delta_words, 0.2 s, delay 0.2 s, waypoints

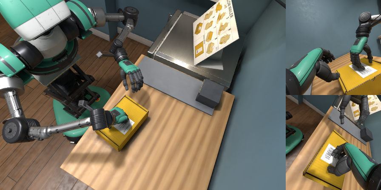R -85 773 274, -10 99 -14, 59 17 79, 39, tips 15 20 125, 21 74 125, 4 74 125, -13 75 122, -28 77 109. L -14 701 418, 15 69 -71, -57 65 51, 49, tips 14 -15 125, 21 -79 126, 4 -79 125, -12 -79 122, -27 -81 109. Base. Camera 1724, 6 87 48, 100 -6 0

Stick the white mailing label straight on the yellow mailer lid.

R left 21 up 7 away 16 tipaway 1 open 1t500500500i500501500m500501500r500501500l500501500 L right 32 up 9 away 17 tipaway 4 cw 1 tipright 4 open 11t500507500i500493500m500493500r500493500l500494500 B499500500
